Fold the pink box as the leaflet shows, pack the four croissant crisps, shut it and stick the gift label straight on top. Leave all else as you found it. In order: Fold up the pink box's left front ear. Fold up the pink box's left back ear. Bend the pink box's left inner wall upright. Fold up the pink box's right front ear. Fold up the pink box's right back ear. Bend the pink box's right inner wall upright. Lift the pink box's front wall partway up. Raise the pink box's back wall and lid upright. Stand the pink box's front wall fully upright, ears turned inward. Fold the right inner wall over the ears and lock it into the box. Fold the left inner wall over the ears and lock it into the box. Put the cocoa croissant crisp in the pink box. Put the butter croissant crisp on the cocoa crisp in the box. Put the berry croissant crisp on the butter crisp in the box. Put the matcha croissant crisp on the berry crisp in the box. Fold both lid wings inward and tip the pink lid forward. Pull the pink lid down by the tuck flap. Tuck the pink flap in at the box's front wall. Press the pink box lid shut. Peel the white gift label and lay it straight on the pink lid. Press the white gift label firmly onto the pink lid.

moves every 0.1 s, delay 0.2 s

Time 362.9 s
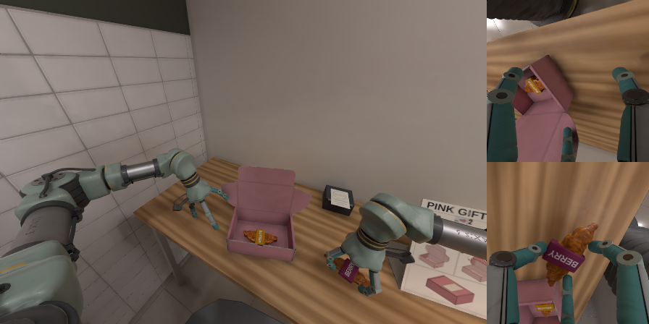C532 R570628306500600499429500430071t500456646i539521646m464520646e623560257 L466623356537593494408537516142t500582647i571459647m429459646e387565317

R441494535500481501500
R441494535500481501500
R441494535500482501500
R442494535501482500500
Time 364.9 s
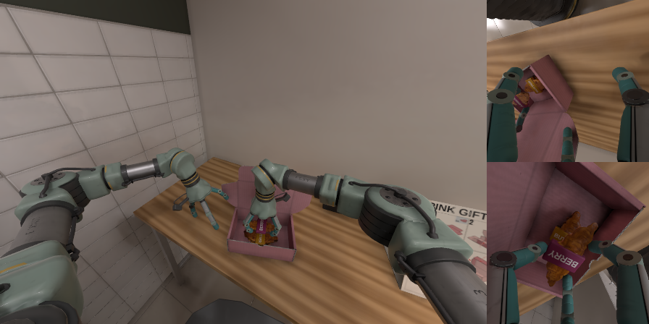C532 R513631344500600500483500401071t500456646i539521646m464520646e565559296 L466623356537593494409537516142t500582647i571459647m429459646e388565317

R500520498
R500514498
R500511498t500503500i499498500m501499500
R501506499t500501500i501500500m501501500
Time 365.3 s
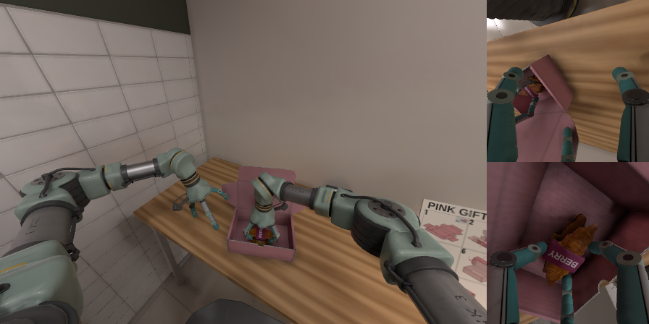C532 R513641344499600500484500401071t500456646i539522646m463520646e563567296 L466623355537593494408537516142t500582647i571459647m429459646e388565317

Rt500498500i502500500m499501500
Rt500497500i503501500m498502500
Rt500497500i503501500m497502500
hold
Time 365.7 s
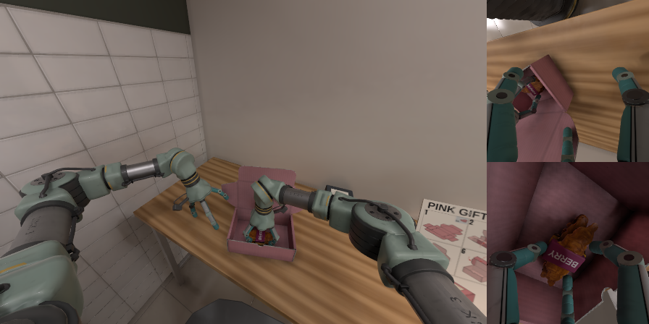C532 R513644344500600500484500401073t500454646i540522646m463521646e563569295 L466623356537593494408537516142t500582647i571459647m429459646e388565317

Ri501500500
Rm499500500
R501490498 L498497495501504501500t500491500i493504500m507505500
R501477498 L492493488503511503500t500487500i490506500m511507500
R500459497 L487490482504518505500i491506500m510506500
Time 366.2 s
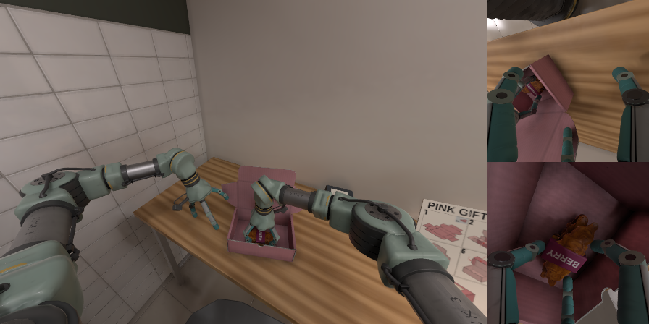C532 R513644344500600500483500401078t500452646i542523646m460522646e563569295 L466623356537593494409537516142t500582647i571459647m429459646e388565317

R500446494m498501500 L484488479505521506500t500492500i491505500m510505500
R509447485500503500500i500501500m498502500 L484488478506523507500t500494500i491505500m510506500
R527462472500508500500e539479491 L484488478506523507500t500495500i491505500m510506500
R544479461499513500500e557490484 L484488478506523507500t500495500i491505500m504502500
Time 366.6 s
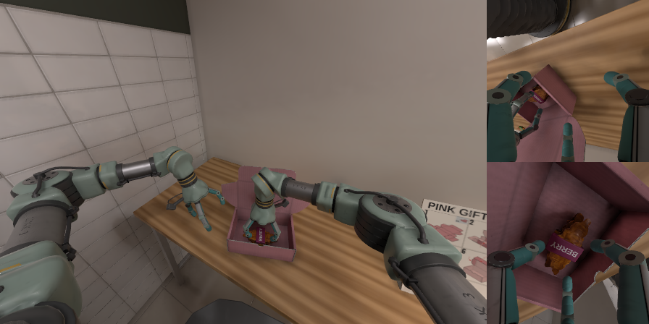C532 R513634343499600500484500401079t500452646i542523646m460522646e565562296 L462621351531595492411532532121t500568647i560465647m441466647e386563315

R554488455499515500500e565498478 L485488478505523507500t500494500i497502500m504502500
R557491454499516500500 L484489478505523507500t500493500i497502500m503502500
R556491454500516500500 L483489478505523507500t500502500
R555491454500516500500 L483488478505522507500t500499500i492505500m508505500
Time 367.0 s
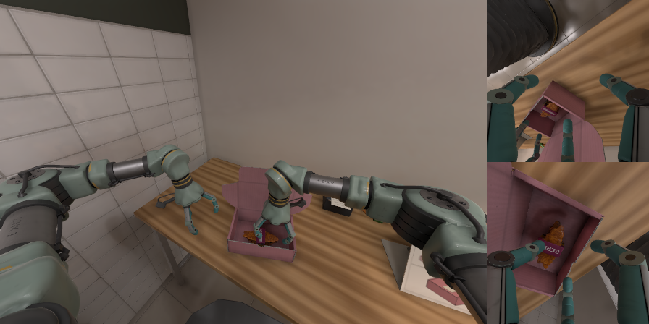C532 R524625333500600500472500404080t500452646i542524646m458524646e581557291 L457619344522597492421523556103t500562647i550471647m450471647e383560313

R554490454499516500500 L483488478505522507500t500497500i498501500m501500500
R555490454499516500500 L484488478505522507500
R555490454499516500500 L484489478506523506500t500496500
R556491454499516499500 L484489478506523506500m498499500
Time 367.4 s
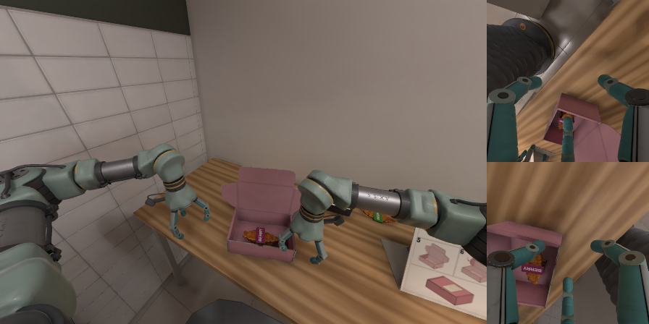C532 R543622318500600501455501411080t500452646i542524646m458524646e602556279 L450615338512599493437513576093t500559647i546474647m455474647e380558310

R555491454499516500500 L484489477505523507500
R555491454500516500500 L486490482504519506500
R555491454500516500500 L492493488
R556491454500516499500
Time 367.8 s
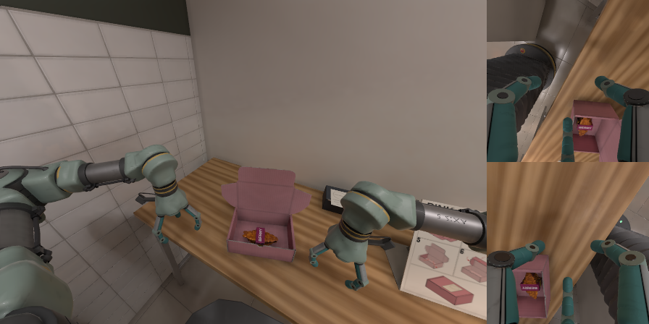C532 R559620305500600500441500420080t500452646i542524646m458524646e619555263 L445612332505600497456504590093t500555647i547473647m453472647e376556306

R556491455499516500500
R545492463499513500500 L500499499
R528495476499508500500
hold
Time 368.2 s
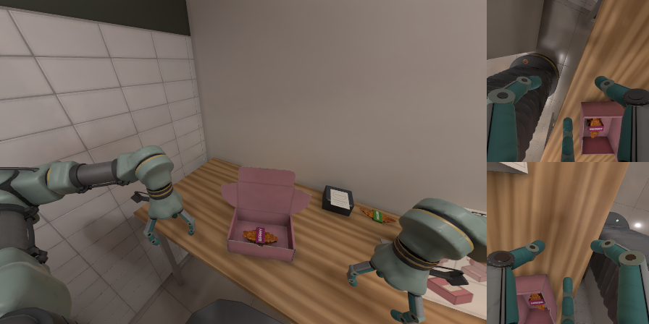C532 R579617288500600501425500434080t500452646i542524646m458524646e632554241 L442610328500600500468500595094t500555647i547473647m453472647e375555305

hold
hold
hold
hold
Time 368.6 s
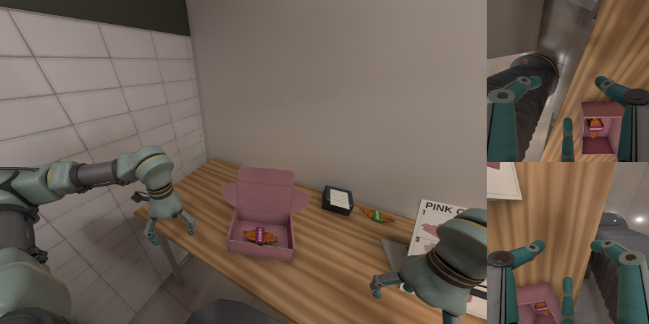C532 R586616282500600500420500439080t500452646i542524646m458524646e635554231 L441610329500600500468500595094t500555647i547473647m453472647e375555306

hold
R501499498 L501498498
R501499498
hold
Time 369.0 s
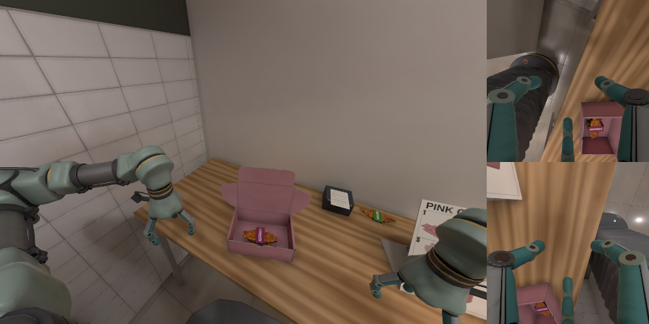C532 R586616282500600500420500439080t500452646i542524646m458524646e635554231 L441611328500600500468500595094t500555647i547473647m453472647e375555306

hold
hold
B500499497
B500498489
L501498498 B501495478
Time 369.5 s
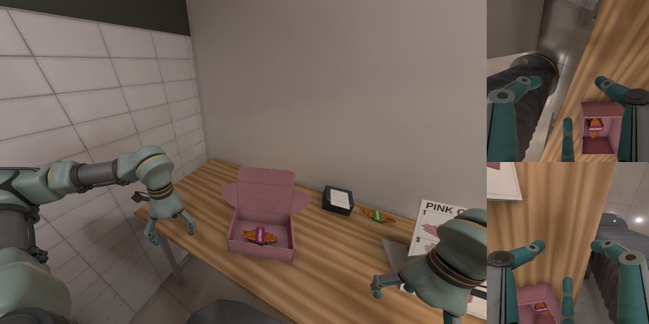C532 R587616282500600500421500439080t500452646i542524646m458524646e635554231 L442610328500600500468500595094t500555647i547473647m453472647e375555306

B502493465
B502490453
B502487442
B502485434
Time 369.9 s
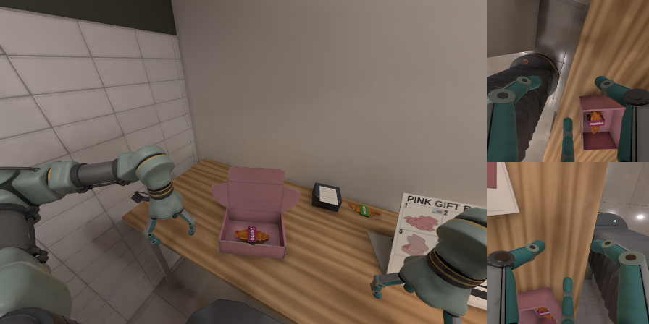C532 R587615282500600500421500439080t500452646i542524646m458524646e636554231 L442611328500600500468500595094t500555647i547473647m453472647e376555306

B502484427
B502483422
B502482418
L500499499 B502482416
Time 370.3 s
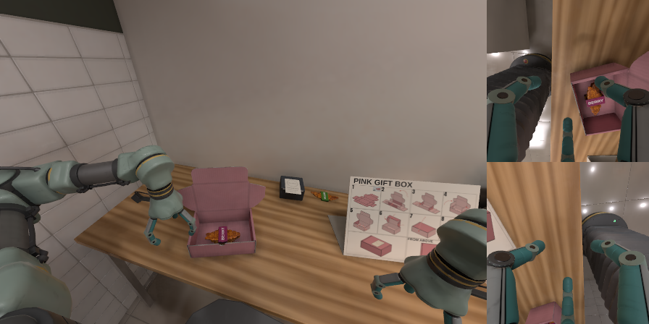C532 R587616282500600500420500439080t500452646i542524646m458524646e634554235 L442610328500600500468500595094t500555647i547473647m453472647e372555302

B502482416
B502482419
B502483423
B502484430
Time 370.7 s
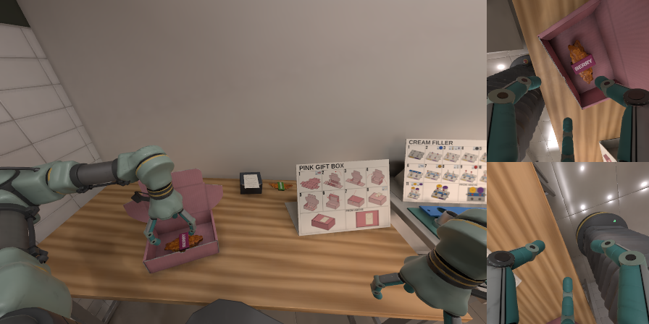C532 R586616282500600500421500439080t500452646i542524646m458524646e635554231 L442610328500600500468500595094t500555647i547473647m453472647e375555305

B502486438
B502489447
B501491457
B501494469
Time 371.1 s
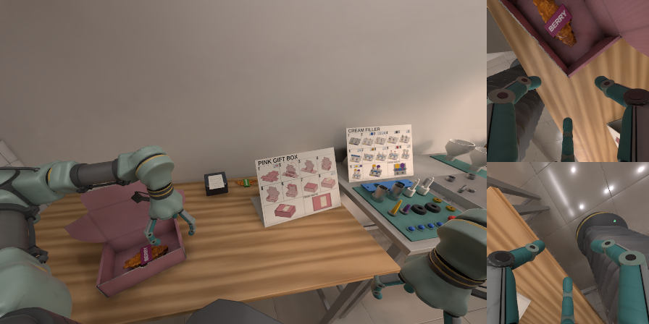C532 R586616282500600500421500439080t500452646i542524646m458524646e635554231 L442610328500600500468500595094t500555647i547473647m453472647e375555306

B501496482
B501499492
B502499491
B504500480
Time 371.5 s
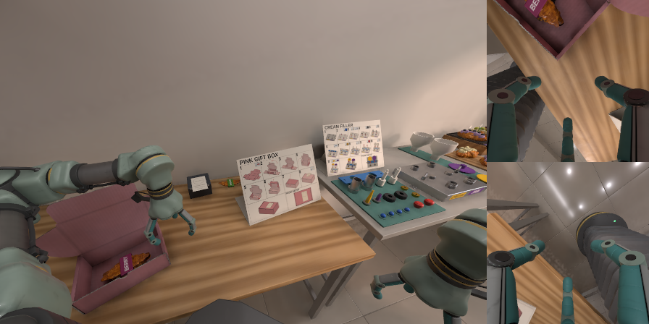C532 R586616282500600500421500439080t500452646i542524646m458524646e634554231 L442610328500600500468500595094t500555647i547473647m453472647e375555306

B506499465
B509499453
B511498443
B513498433
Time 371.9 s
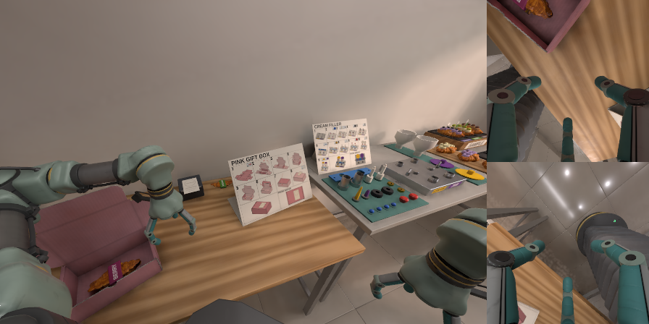C532 R587615282500600500421500439080t500452646i542524646m458524646e635554233 L442611329500600500468500595094t500555647i547473647m453472647e374555304

B513497426
B514497421
B515497418
B516497417
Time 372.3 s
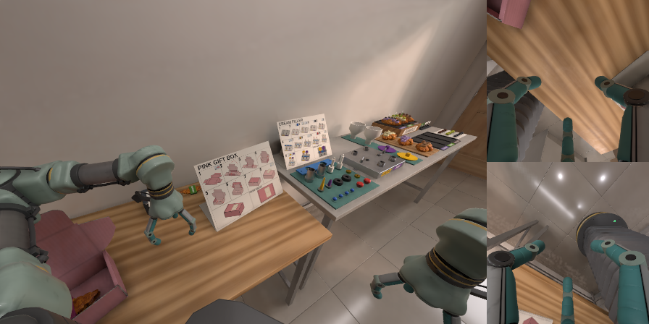C532 R587616282500600500421500439080t500452646i542524646m458524646e634554234 L442611328500600499468501595094t500555647i547473647m453472647e373555302

B515497419
B514497423
B513497429
B512498437
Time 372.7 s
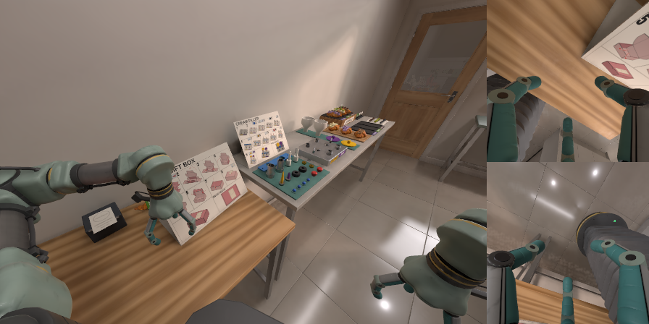C532 R587616282500600500421500439080t500452646i542524646m458524646e634554234 L442610328500600499468500595094t500555647i547473647m453472647e373555302

B510498447
B508499458
B505499470
B503500483
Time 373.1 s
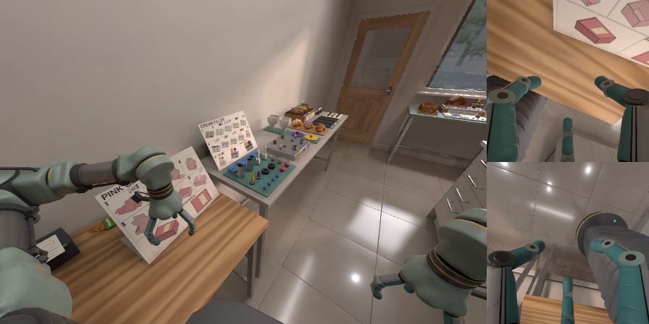C532 R586616282500600500421500439080t500452646i542524646m458524646e634554232 L442610328500600500468500595094t500555647i547473647m453472647e373555303

hold
hold
hold
hold
